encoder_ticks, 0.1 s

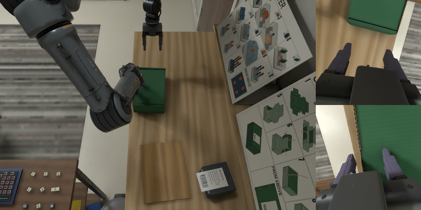R joints 34 36 -102 100 -20 -38 29, 234 -49 865, 10 35 -93, 99 0 11, 59. L joints 48 49 -97 106 -39 -20 40, 311 140 940, 0 -37 -93, -100 -1 0, 70. Torso joints 666. Base. Camera 316 -733 1831, 2 51 -86, 100 -1 1
2434,2452,888,3183,1821,1621,2379,59,2589,2608,946,3255,1601,1820,2499,70,666,0,0,2048

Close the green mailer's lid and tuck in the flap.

2443,2450,883,3192,1810,1612,2402,58,2589,2608,946,3254,1602,1821,2499,71,666,0,0,2048
